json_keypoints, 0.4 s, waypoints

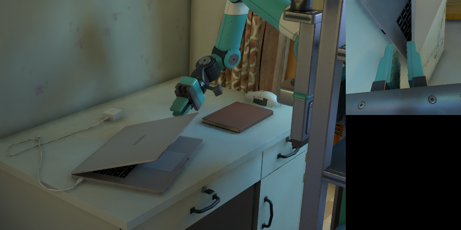R 625 -7 73, -3 86 -51, 3 51 86, 13. Camera -383 1295 690, 58 -73 -36, -78 -62 1
{"arm": {"points": [629.1, -110.4, 134.3, 625.0, -16.0, 58.5, 626.0, 1.1, 87.0]}}

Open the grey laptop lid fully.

{"arm": {"points": [601.8, -100.3, 85.4, 601.7, 1.9, 20.3, 602.2, 15.8, 50.6]}}
